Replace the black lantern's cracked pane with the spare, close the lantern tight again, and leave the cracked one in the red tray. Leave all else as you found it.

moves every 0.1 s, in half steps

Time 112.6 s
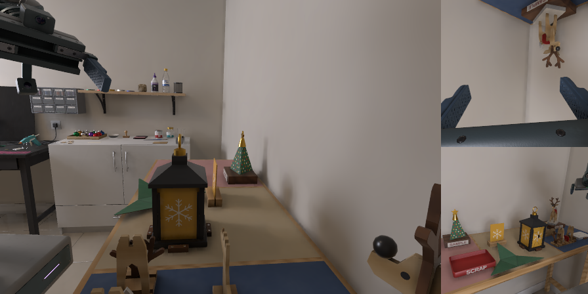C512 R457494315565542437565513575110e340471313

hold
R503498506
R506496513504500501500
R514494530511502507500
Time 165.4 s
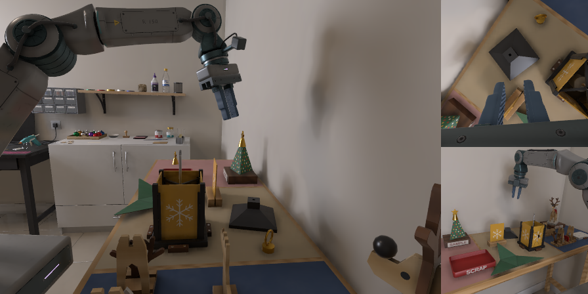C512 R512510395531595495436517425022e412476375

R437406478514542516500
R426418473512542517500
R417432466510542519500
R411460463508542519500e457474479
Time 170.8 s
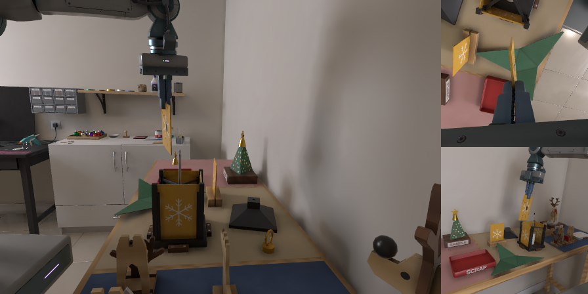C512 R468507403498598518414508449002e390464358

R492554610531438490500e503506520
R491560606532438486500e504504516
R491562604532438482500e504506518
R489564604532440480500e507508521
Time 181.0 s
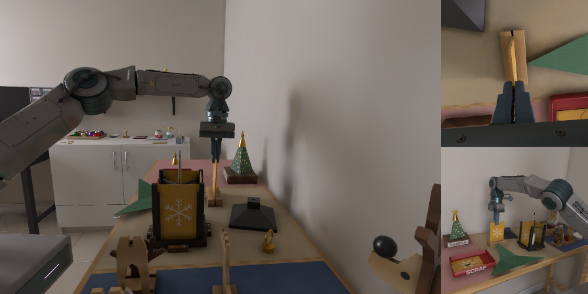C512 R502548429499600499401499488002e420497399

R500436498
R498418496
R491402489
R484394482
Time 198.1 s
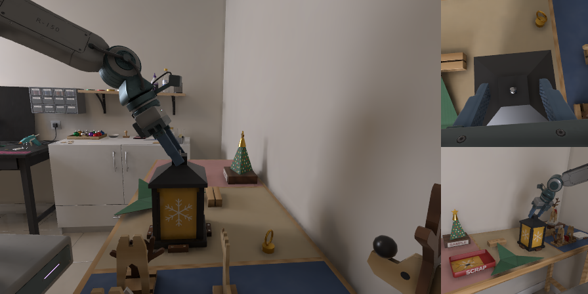C512 R483534377554584507512500401060e380461329

R501466496498498502500
R511452493496494502500
R531450488491488505500
R552460481485480510500
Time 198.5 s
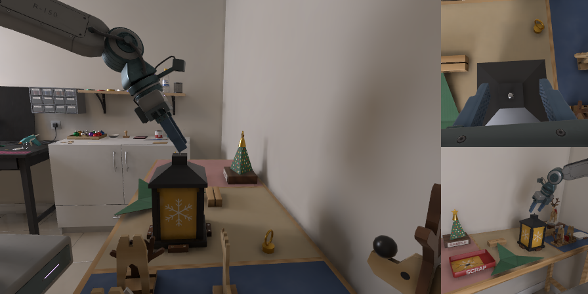C512 R486525375552585506517497401060e380461329

R568482479482470514500
R578500478480464517488
R586516477478458517500
R592534478476450519500
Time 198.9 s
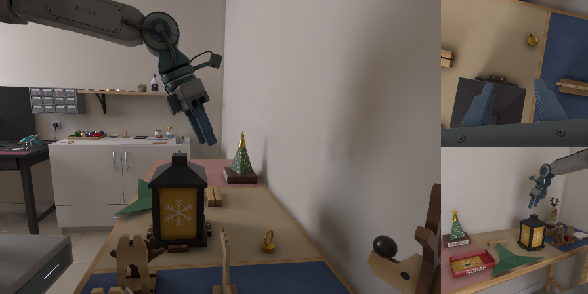C512 R502524371540591505541487410048e392463355

R594554478477446523500
R590564478481444525500
R582572480483442524500
R574578479485442524500e627578512
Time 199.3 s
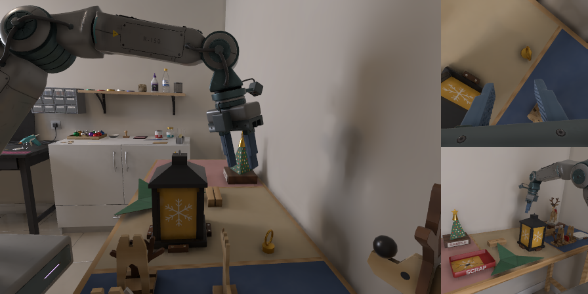C512 R520536366522598503576485436048e420477367

R564588482489444524500e615580504
R555596487491446523500e602580493
R541590489494454519500e581572490
R529582492498464514500
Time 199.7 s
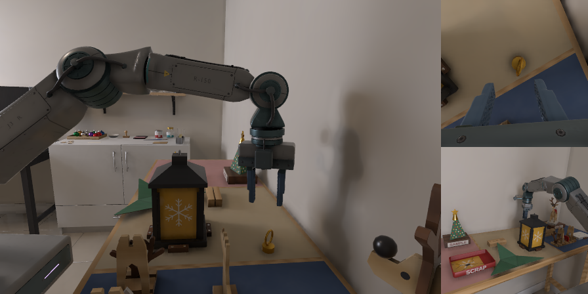C512 R532555363504600500595496470048e442494367

R516562496499478508500
R508542497499488504500
R502520500
hold
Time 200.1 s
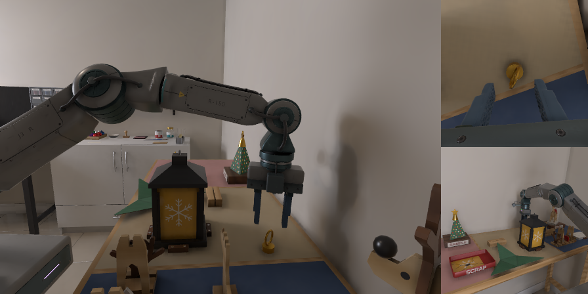C512 R535565363500600500598500482048e447500366

R500500500
R500500500500500500500
hold
R500504500
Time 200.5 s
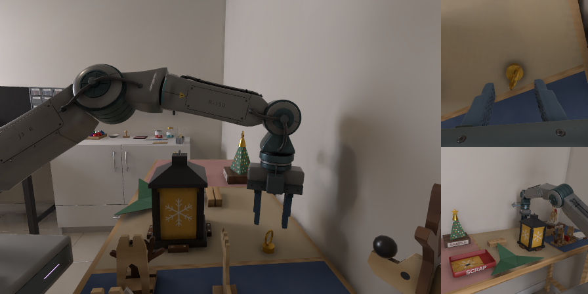C512 R535565363500600500598500482048e447500366

R500508498
R500520498
R498534498
R498544498500502500500
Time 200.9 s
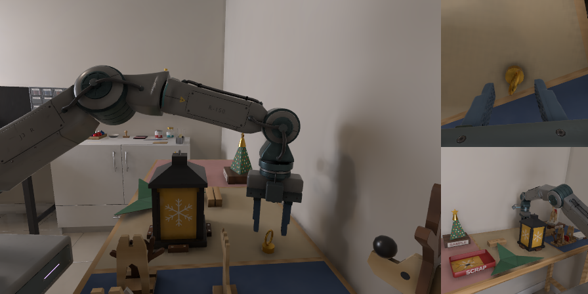C512 R535571363500600500598500481048e448500367

R500548498
R500544498
R500534498
R498522500
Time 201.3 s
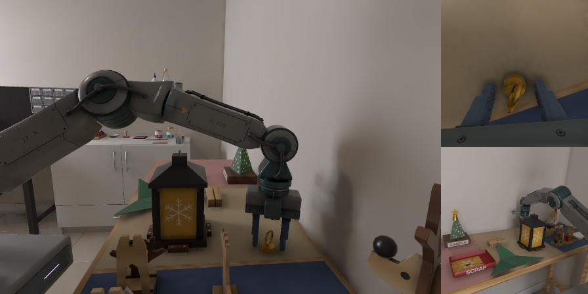C512 R535579362500600500598500481048e449502368

R500512500
R500506500
hold
hold
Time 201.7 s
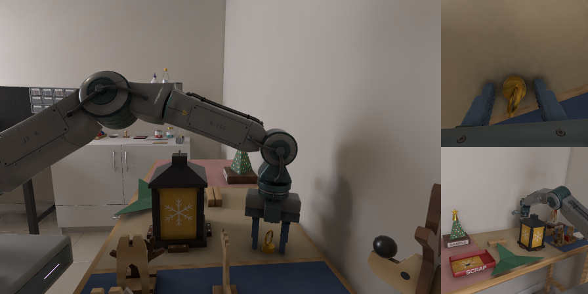C512 R535580362500600500598500481048e449503368

R500498500500502500460
R500498500500502500460
R500500500500500500460
hold
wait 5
